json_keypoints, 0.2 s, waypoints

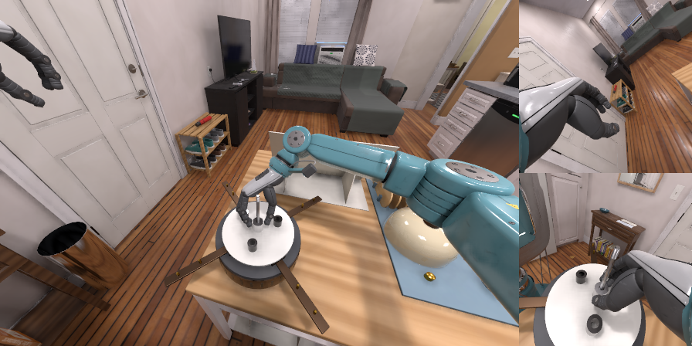R 445 4 165, -44 -2 -90, -5 100 0, 30, tips 15 24 125, 21 69 126, 4 69 125. L 508 387 463, 34 1 -94, -94 -5 -34, 33, tips 15 -23 124, 21 -71 125, 4 -71 125. Base. Head 0 39. Camera 174 0 543, 78 0 -63, 0 -100 0
{"right": {"points": [497.6, 6.0, 273.1, 446.2, -21.3, 165.2, 443.7, 28.8, 165.4], "thumb": [15.1, 24.2, 124.6], "index": [20.9, 69.4, 125.5], "middle": [3.6, 69.2, 125.1]}, "left": {"points": [466.8, 385.5, 576.0, 482.9, 385.6, 454.2, 532.6, 388.4, 472.2], "thumb": [14.6, -22.8, 124.5], "index": [20.8, -70.6, 125.3], "middle": [4.4, -70.8, 124.8]}, "base": [0.0, 0.0, 0.000], "head": [0.000, 0.681]}

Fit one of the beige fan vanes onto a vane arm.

{"right": {"points": [489.6, 29.2, 273.5, 455.7, -17.1, 165.2, 432.1, 26.6, 165.3], "thumb": [14.4, 24.0, 124.6], "index": [21.0, 69.0, 125.5], "middle": [3.6, 68.4, 125.0]}, "left": {"points": [466.6, 385.9, 576.0, 482.9, 385.9, 454.2, 532.3, 388.6, 472.2], "thumb": [14.8, -22.0, 124.5], "index": [20.8, -70.9, 125.3]}, "head": [-0.001, 0.682]}
